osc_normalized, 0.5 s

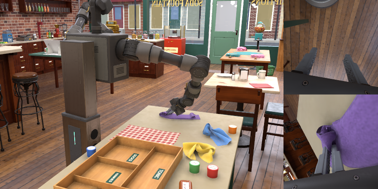R 394 -311 29, 15 77 -62, -13 -61 -78, 6. L 412 238 248, 0 0 -100, -7 100 0, 59. Base. Camera -1203 -1214 657, 79 56 -26, 58 -82 0

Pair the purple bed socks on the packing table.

[-0.001, 0.011, 0.001, -0.013, 0.004, 0.001, 0.59, 0.000, 0.000, 0.000, 0.000, 0.000, 0.000, -0.07, 0.000, 0.000, 0.000]
